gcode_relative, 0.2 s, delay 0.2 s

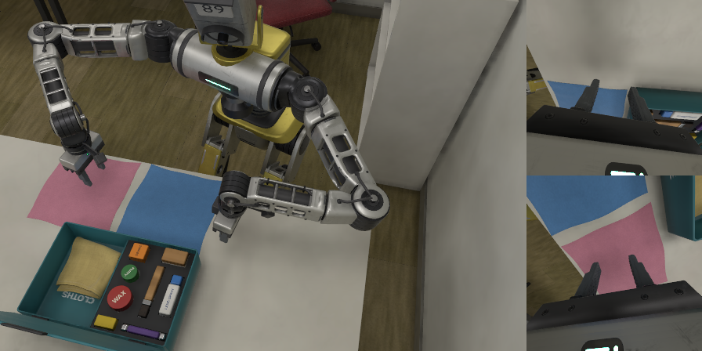R 393 -245 118, 0 0 -100, 99 11 0, 51. L 350 167 115, 1 -14 -99, 99 13 -1, 52. Base. Camera 775 514 1132, -49 -29 -82, -50 87 0

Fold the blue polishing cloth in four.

T1 G91 G1 X-10.7 Y23.6 Z-13.6 A-0.1 B-0.1 C2.5 S50.5
T2 G91 G1 X-15.3 Y-27.8 Z-10.1 A2.2 B0.3 C2.1 S51.7
